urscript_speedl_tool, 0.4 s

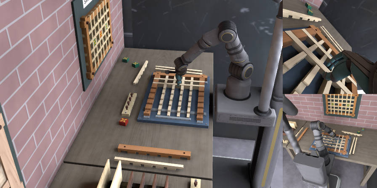R 200 1039 1738, -1 100 0, 17 0 99, 19, tips 12 23 104, 17 56 105, 4 56 105. Base. Camera 1072, -1 54 84, 100 2 0

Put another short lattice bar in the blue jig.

speedl(in_tool([0.011, 0.138, -0.031, 0.00, 0.00, 0.05]), a=5)
rq_move(202)
set_thumb([-0.001, 0.002, 0.000])
set_index([0.000, -0.003, 0.000])
set_middle([0.000, -0.004, -0.001])
set_base([0.000, 0.000, 0.000])
